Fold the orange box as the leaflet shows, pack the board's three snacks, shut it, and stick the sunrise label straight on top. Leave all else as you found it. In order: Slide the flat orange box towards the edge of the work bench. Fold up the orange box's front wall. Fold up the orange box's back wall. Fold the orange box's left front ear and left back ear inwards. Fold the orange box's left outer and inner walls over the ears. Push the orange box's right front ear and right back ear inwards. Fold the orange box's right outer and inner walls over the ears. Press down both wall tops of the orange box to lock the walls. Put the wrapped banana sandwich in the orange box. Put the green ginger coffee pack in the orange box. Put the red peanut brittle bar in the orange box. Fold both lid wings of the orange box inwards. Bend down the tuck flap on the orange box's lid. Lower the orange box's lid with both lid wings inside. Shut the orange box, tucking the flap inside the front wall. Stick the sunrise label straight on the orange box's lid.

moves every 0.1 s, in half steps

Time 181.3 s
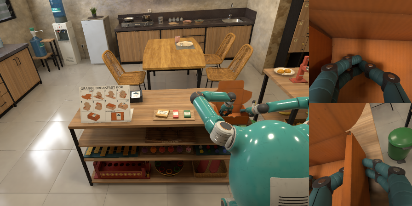C533 R660745578481566573595532496010t500486644i512511644m488515645e739683511 L623749578502594535600500495000t500505645i512494646m488498644e556675528

Ri500491497m500485495
Rt500517492i500491496m500484494
Rt500516492i500490496m500483493 Lt500499499
hold
Rt500518491i500489495m500481493 L500506497
L501492498498498499500
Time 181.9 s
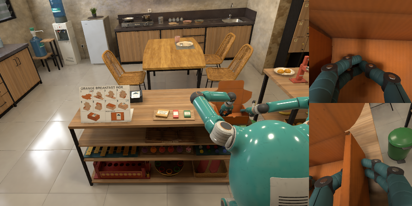C533 R660745578481566573595532496005t500489643i512509644m488514645e739683511 L623749578502594534600500495000t500506645i512494646m488498644e556675528

R485500508500498497500t500519490i500488495m500480492 L489486507
R468500520499500492500t500521489i500487494m500480491 L469488521500498500500t500498499
R454502527499500486500 L456496528
R452502530499500486500t500522488i500486494m500479491e431494536 L454500530
R454502530499500486500t500523487i500485493m500479490 L456500531
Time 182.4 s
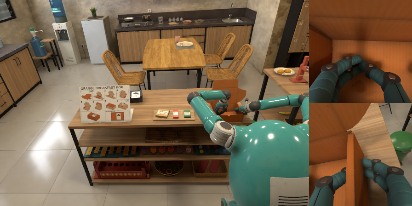C533 R650745585488568572598522496004t500490643i512509644m488513645e727682518 L614747584501594534600500496000t500506645i512494646m488497646e551675527

R456502528500500484500 L457500530
R453502529500500484500 L456502528
R452502530499500486500t500519490i500485493m500480491 L456502531
R454502530499500486500t500514494i500489496m500484494 L456500531
R454502530500500484500i500489495 L457500530
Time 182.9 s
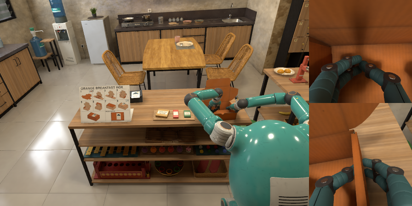C533 R638745593498569572600507496004t500491643i512510645m488513646e709682524 L602747592501594534600500496000t500506645i512494646m488497646e546676525

R465502520499500489500t500515493i500487494m500483492 L467500522
R482502509t500513494i500487494m500483492
Rt500515492i500485493m500481491
Rt500514494i500486494m500483492 L503502500t500497499
Rt500513494i500487494m500484492
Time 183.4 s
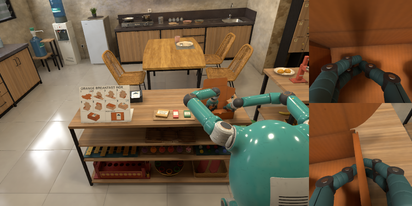C533 R635745595500570572600504496004t500491643i512510645m488513646e701682526 L598747594501594534600500496000t500505645i512494646m488497646e545676525

hold
hold
L500502500m500501499
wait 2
Rt500516492i500484493m500481491 Lm500501500
R502506501t500514493i500485493m500482491
R502510504t500512495i500487495m500485493
R502514504t500509496i500490495m500487494
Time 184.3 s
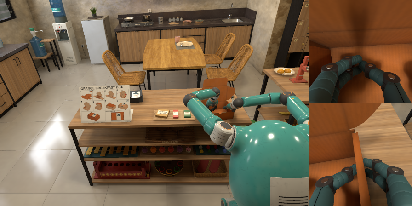C533 R635745595500569572600504496004t500490643i512510645m488512646e702682526 L598747594501594534600500496000t500505645i512494646m488497645e545676525

R502518504t500507497i500491496m500489495
R502522507t500506498i500492497
R502524507498500499500t500504499i500495498m500492497
Rt500502500i500499500m500498500
R500518503t500500499i500501501m500501501
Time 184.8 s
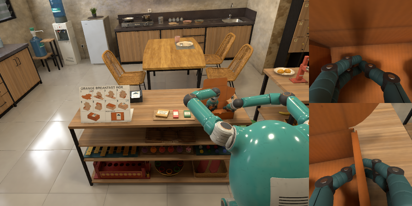C533 R635746595500570572600503496005t500488644i512510645m488512645e701683526 L598747594501594534600500496000t500505645i512494646m488497645e545676525

Rt500499499i500502500m500503500
Rt500498499i500503500m500503500
R502512504t500497500i500503500m500503500
R502510504m500503500
R503512505i500502500m500502500
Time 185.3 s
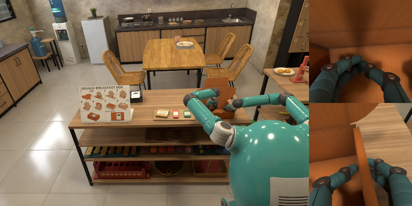C533 R635748595501570571600503496012t500486643i512514645m488516646e700684526 L598747594501594534600500496000t500505645i512494646m488497645e545676525

R502512504i500501500
hold
Rm500502501
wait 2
R503488500500488503500t500496501i500503501m500505502e523482498
R504464498496480505500t500495501i500504501m500507502 Le504490501
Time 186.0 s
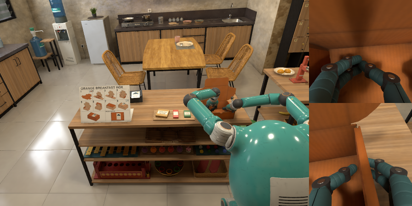C533 R635748595500570571600503497014t500485644i512515645m488517645e702683526 L598747594501594534600500496000t500505645i512494646m488497645e545676525

R503446497486484507500t500495501i500504501m500505501
R501448493478490508500m500501500
R499454492471494507500t500498501i500502500m500499500
R501452493466496506500
R500452490465496508500i500501500
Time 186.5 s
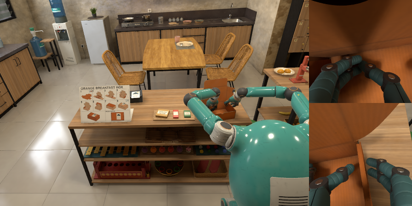C533 R635734593488584553599510507024t500479645i512519646m488521647e707673524 L598747594501594534600500496000t500505645i512494646m488497645e545675525

R500456490467496509500t500503500i500496500m500496500
R498466490471496510500t500505500m500495500
R496478489476494514500m500495500
R496486492480496515500t500504500i500496500m500495500
R497490497484498516500t500505500i500496500m500495500
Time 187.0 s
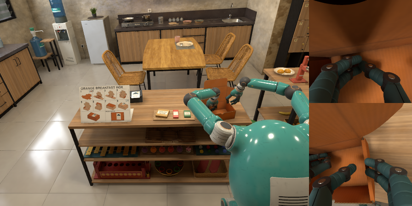C533 R635726590477593530597522507015t500484645i512516646m488516647e706671524 L598747594501594534600500496000t500505645i512494646m488497645e545675525

R493496502487498518500i500496500m500495500
R492502506490498518500t500505500i500496500m500495500
R492510506493498515500t500505500i500496500m500495500
R493514505495498512500i500496500m500495500
R497520503t500505500i500496500m500494500
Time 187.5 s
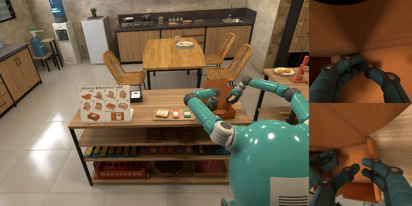C533 R632727591463590521593537506001t500491645i512510646m488509647e707676525 L598747594501594534600500496000t500505645i512494646m488497645e545675525

R499522502t500504500i500496500
R500524500i500495500
R500524500t500502499i500498499m500497499
R501528498t500506497i500496498m500496498
R503534500500500500500t500504498i500499499m500500499
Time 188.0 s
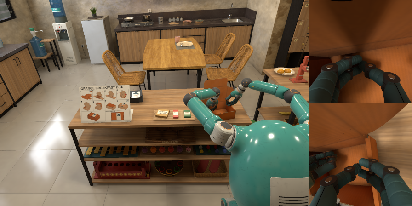C533 R632731591462590522592538507000t500493646i512505646m488501645e707679525 L598747594501594534600500496000t500505645i512494646m488497645e545675525

R501534498m500501501
hold
Rm500503502
Rt500504498m500504501
hold
Rt500504498
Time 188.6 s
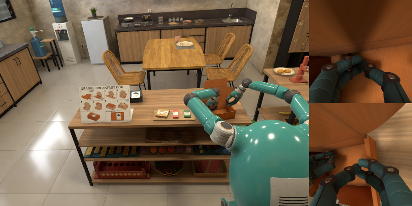C533 R633731591462590522592537507000t500493645i512503645m488498644e707679525 L598747594501594534600500496000t500505645i512494646m488497645e545675525

R498526499i500501501m500505502
R498506499t500503499
R498484499
R498460499
R500446500t500502499m500501500
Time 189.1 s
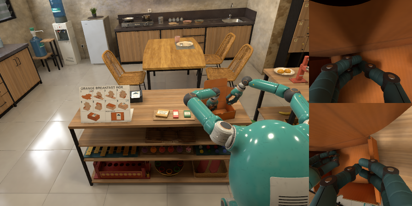C533 R632726591462590521593537507000t500494645i512505646m488503646e707677525 L598747594501594534600500496000t500505645i512494646m488497645e545675525

R500466500
Rt500502499
R500500500
hold
Rm500499500 L500498497500498500500
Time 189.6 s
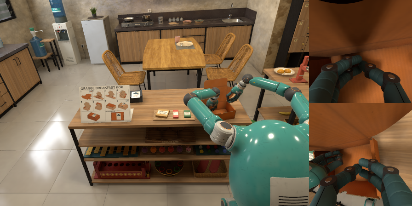C533 R632723591462590521592537507000t500494645i512505646m488503646e707674524 L598747594501594534600500496000t500505645i512494646m488497645e545675525

L502478486500484500500
L503456474498472499500
L500440472495474493500
R500502500 L492432472496480486500
L479432478497490479500
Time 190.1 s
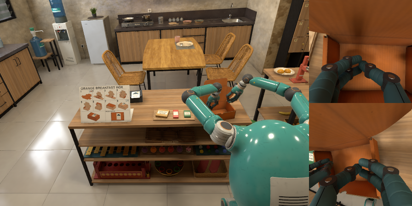C533 R632723591462590521592538507000t500494645i512505646m488503646e707674524 L598734588500595532599494515000t500505645i512494646m488497645e541668522

Rt500503500 L468440482496498471500
L459462487497502466500
R500502500t500503499 L452486492497502466500
R506512502500490500500t500502499 L455502494497502472500
R510524503500482500500 L467510496499502479500
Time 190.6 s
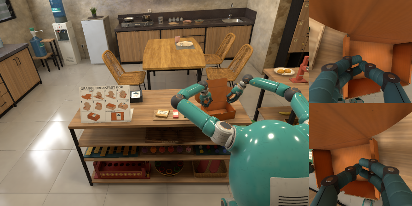C533 R633725591461590520592537511000t500495645i512505646m488503646e707675524 L587726584529591530593466515000t500505645i512494646m488497645e524669511

R509528502500486500500t500503499m500498500 L484520497500500487500
R503526500 L496526499
R500526500 L500526500
R500524500t500502499m500499499 L500528500
R500522500 L500530500
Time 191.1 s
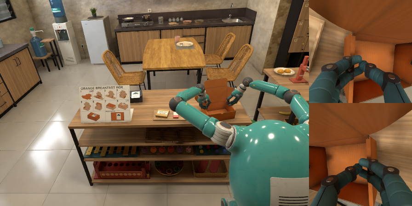C533 R634730591460590518591538515000t500495646i512505646m488501645e707679525 L586731584532589531591462515000t500506645i512495646m488500644e521672509

R500528500t500502499 L500536500m500498501
L500536500t500497499
R500526500i500499499 Lt500497499
Ri500499500 Lm500495503
R499524502t500503498
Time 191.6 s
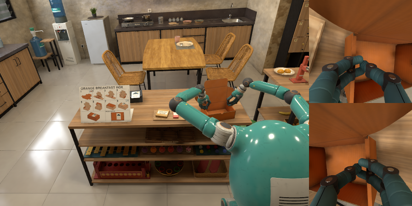C533 R634731591460590519591538515000t500493646i512504646m488499644e707680525 L586731584532589531591462515000t500507646i512497645m488502642e520672509

Rm500504502 Lm500494503
Lt500497499
hold
Rt500503499m500505502 Lt500498499
R499520502 L503528500m500493503
R499504502 L503510500
R499486502 L503488500
R500468500t500502499m500504502 L500468500
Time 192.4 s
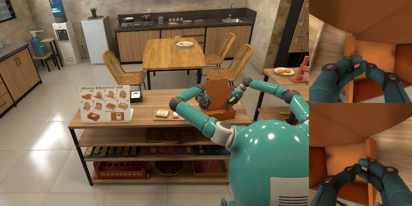C533 R634731591460590518592537515000t500494645i512504646m488501644e707679525 L586731584532590530591462515000t500507646i512496646m488500643e521672509

R500458500 L500454500t500499499
R500472497 L501468498
R500492500 Le500486497
L499502502
Lt500499500
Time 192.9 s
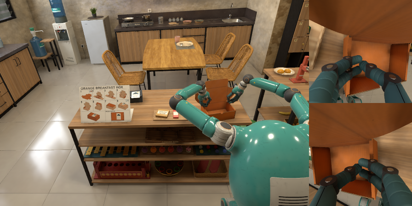C533 R634724591460590518592537515000t500494645i512504646m488503645e707677525 L586725584532590530591462516000t500506645i512495646m488496645e521668509

Rt500502499 L500498500
Lt500498500m500500501
Lm500501500
R501504498 Lm500501500
R500502497m500499500 L500500500
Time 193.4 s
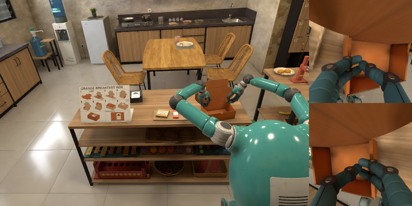C533 R634724591460590518592537515000t500494645i512504646m488503645e707677525 L586724584532590530591462515000t500505645i512495646m488496645e521668509

hold
Lt500498499
hold
R515496492504488498500t500499500i500502500m500502500 L476496488497492503500t500504502i500494502m500495502
R539486478512466495500t500490501i500511501m500512501e546488489 L433488465491474508500t500530507i500471506m500471506
R559478466518450491500t500479501i500520501m500519501 L403484454487462513500t500555505i500453505m500449505
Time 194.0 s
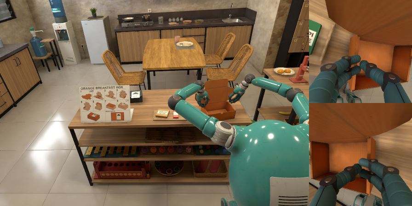C533 R637723589460590517590535527000t500492645i512506646m488505646e712675523 L579723581527592530591465525006t500511648i512488648m488490648e517666505

R564476460519446490500t500477501i500522501m500524501 L398486460486456514500t500555500i500448501m500447501
R566478458519446490500t500484500i500516500 L401496485484454513500t500543494i500458496m500457496
R564474457519446490500m500510500 L402504520483452514500t500524493i500474494m500474494
R567474454519446490500 L407512550483450517500t500512496
R566472451518446491500t500500499 L411516569483448517500m500495498
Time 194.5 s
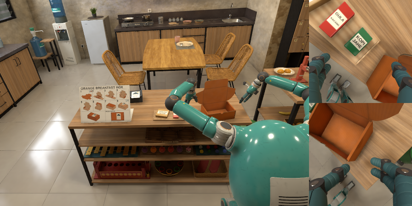C533 R655715577461591515566516573041t500470646i512528647m488528647e731672515 L551722581502597523573483566124t500572646i512431647m488431647e515664502

R562474453515450492500t500501500 L418518570484450516500
R550476458514458493500 L433516562487460513500t500500499
R543480463512464492500 L441514555490466512500t500499500
R548480461512464492500 L453512544491472511500
R557474454515456492500 L476506522t500499500
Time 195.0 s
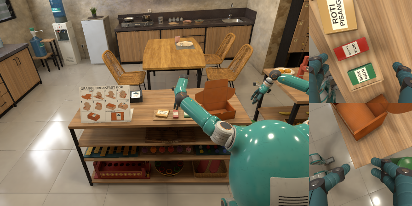C533 R670709566463592512533501595040t500471646i512528647m488528647e744670506 L532726596486599508545500589126t500573645i512429646m488429647e532669517

R554474457514458493500e543480458 L495502506500496503500
R529484475508476496500e523484475
Re506496492
hold
hold
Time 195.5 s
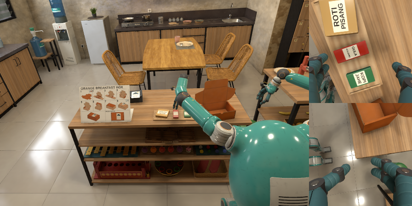C533 R677705560464592512513493599040t500471646i512528647m488528647e750667500 L531726596484598507543500590125t500572645i512429646m488429647e533669518

hold
R501500498
B506502509
B517505525
B527508541
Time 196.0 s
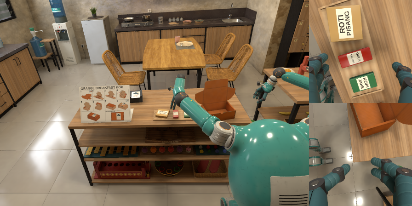C533 R670705565463592510509493599040t500471646i512528647m488528647e747667506 L522725595484598507539500592125t500572645i512429646m488429647e530669518

B532509548
B529508544
B519506529
hold
hold
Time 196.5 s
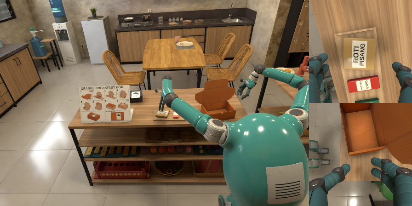C533 R650706581463593505497493600040t500471646i512528647m488528647e732667533 L500727594484599505528500596125t500572645i512429646m488429647e515669516

hold
hold
hold
hold
hold
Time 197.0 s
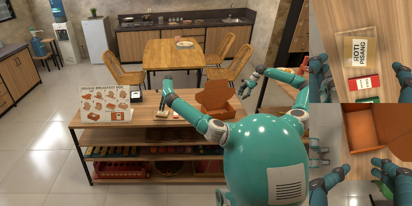C533 R652706580462593506498493600040t500471646i512528647m488528647e733667532 L502726593483598505528500596125t500572645i512429646m488429647e516669516

hold
hold
L492540501t500499500i500501500m500501500
L485578503500498500500t500496500i500504500m500504500
L486584501t500492502i500506502m500506502
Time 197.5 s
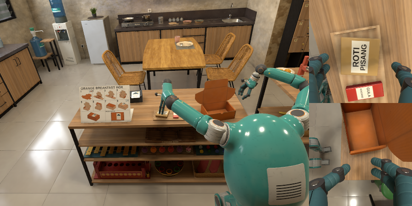C533 R652706580462593506498493600040t500471646i512528647m488528647e733667532 L499737594483598504528500596121t500569646i512432647m488432647e515674517

L490568502t500497500i500503500m500503500
L496556499t500497500i500504500m500504500
L498544499
L500524500t500495501i500503501m500503501
Lt500483502i500512502m500512502
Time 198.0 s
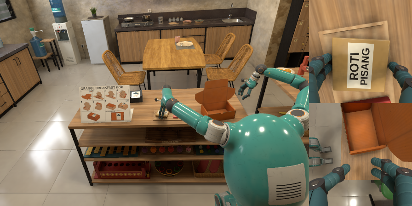C533 R652705580462592506498493600040t500471646i512528647m488528647e733667532 L499747594483598504528500596110t500564646i512437647m488436647e516680518

Lt500473502i500521502m500522503
Lt500479501i500517501m500519502
Lt500489500i500508500m500513501
L499502502t500499500i500503500m500504500
L500496503t500506499i500500499m500499500
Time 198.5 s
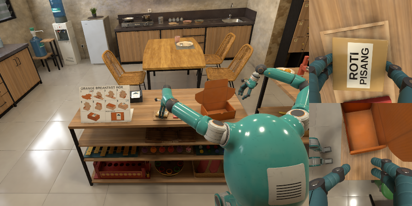C533 R652706580462593506498493600040t500471646i512528647m488528647e733667532 L499747593483599504528501596095t500554647i512443648m488442648e516680518

L500494503t500503499i500503500m500499500
hold
Lt500495500i500504500m500506500
Lt500494500i500504500
hold
Lt500494500i500505500
hold
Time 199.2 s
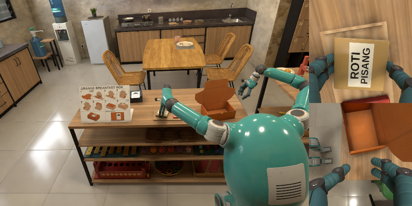C533 R652706580462593506498493600040t500471646i512528647m488528647e733667532 L499746594483598505528500596095t500556646i512444647m488444647e516679518

Lm500504500
Lt500494500i500505500m500505500
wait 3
L508448496500506500500
L519398493500512500500
L534390487500516500500
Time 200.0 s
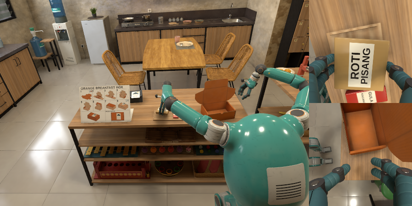C533 R652706580462593506498493600040t500471646i512528647m488528647e733667532 L500739593483598505531500595094t500556646i512445647m488445647e514674516

L552418478500522500500
L580454470500528500500
L603484461500532500500
L614498457498534499500e484484482
L615500458498536499500e495484491
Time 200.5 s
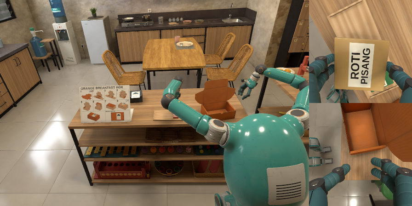C533 R652706580462593506498493600040t500471646i512528647m488528647e733667532 L523724584485598510556500583094t500556646i512445647m488445647e508665508

Re503496500 L618502458498536499500e501488498
L618504458498534499500e511494509
L616502466498534499500e520494519
L616498476500534500500
L617498491501532498500
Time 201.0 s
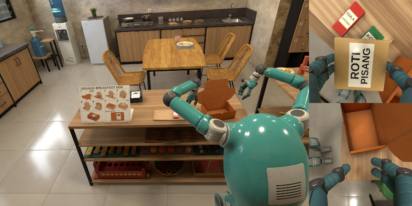C533 R652706580462593506498493600040t500471646i512528647m488528647e733667532 L552724576489598514578500563094t500556646i512445647m488445647e512663512

L618504505498532499500
L620504519498530499500
L619504526498530499500
L618504527501530498500e587504552
L618502527501528498500e592502545
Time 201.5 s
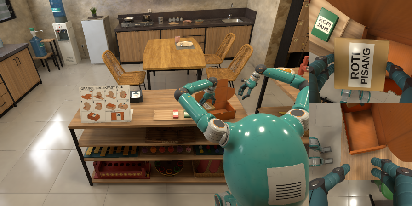C533 R652706580463593506498493600040t500471646i512528647m488528647e733667532 L585725579493599516593500537094t500556646i512445647m488445647e533665526

L620504527500528500500e596506538
L612504525500528500500
L567502517501518498500
L522502505
hold
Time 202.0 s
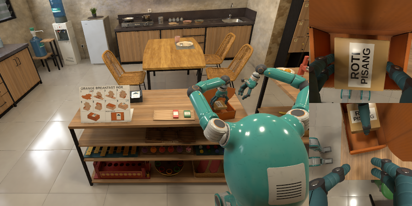C533 R652706580462593506498493600040t500471646i512528647m488528647e733667532 L611726585497599517599500516094t500556646i512445647m488445647e551666533

hold
hold
hold
L499540502t500491500i500506500m500505500
L497578503m500506500
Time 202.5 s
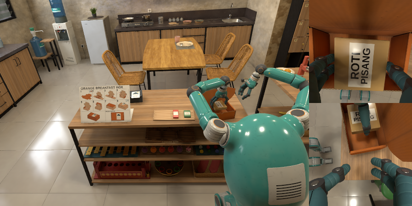C533 R652705580462592506498493600040t500471646i512528647m488528647e733667532 L611729585498598517599500516094t500556646i512445647m488445647e551668533

L497588503t500490500i500508500m500507500
L500572503t500491501
L502554501i500508501
L500538500t500493501i500506501m500505501
L500520500t500497500i500502500m500501500
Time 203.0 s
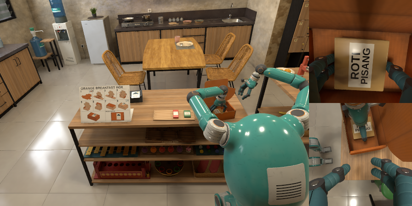C533 R652706580462593506498493600040t500471646i512528647m488528647e733667532 L611747586497599517599500516093t500555646i512446647m488445647e552678534

Lt500501500i500499500m500499500
Lt500502500i500498500m500498500
Lt500503500i500497500m500497500
Lt500504500i500496500m500495500
Lt500509500i500491500m500492500
Lt500507500i500493500
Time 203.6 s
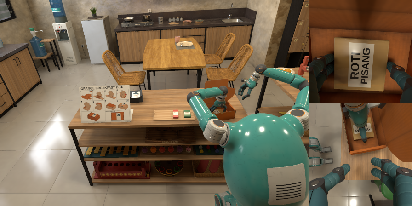C533 R652706580462593506498493600040t500471646i512528647m488528647e733667532 L611748586497598517599500516105t500561646i512440647m488439647e552678534

hold
hold
hold
hold
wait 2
L501444496t500503500i500496500m500497500
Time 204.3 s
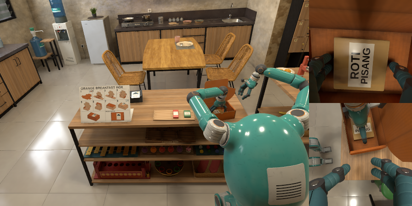C533 R652706580462593506498493600040t500471646i512528647m488528647e733667532 L611748586497598517599500516114t500566646i512436647m488435647e552678534

L498390493500498500500t500501500i500498500m500499500
L483382489500490500500i500499500
L459410484497478500500
L420448480498460499500
L388480475497444497500e416478467
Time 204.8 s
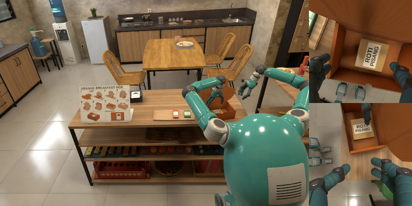C533 R652706580462592506498493600040t500471646i512528647m488528647e733667532 L601724582495599517594499533116t500567646i512434647m488434647e543665531

L371496471497436497500e408482457
L372494472497436497500
L374496473496436499500
L378500482496434499500
L394508506497434497500
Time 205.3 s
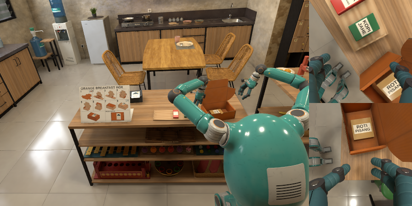C533 R652706580462592506498493600040t500471646i512528647m488528647e733667532 L566723575490599509558499582116t500567646i512434647m488434647e519663518

L411518535497436497500
L434530567497436497500
L454536584497438497500
L476526558498462499500
L493510521
